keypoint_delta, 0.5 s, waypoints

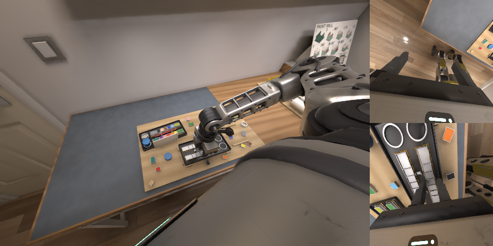R 79 495 255, 0 100 0, 33 0 -94, 29. L -394 213 -31, 0 100 0, 83 0 56, 110. Base. Head -34 50. Camera 534, 0 77 64, 100 0 0

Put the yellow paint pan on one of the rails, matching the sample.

R547473508492499497509499505 L500500500 B500500500
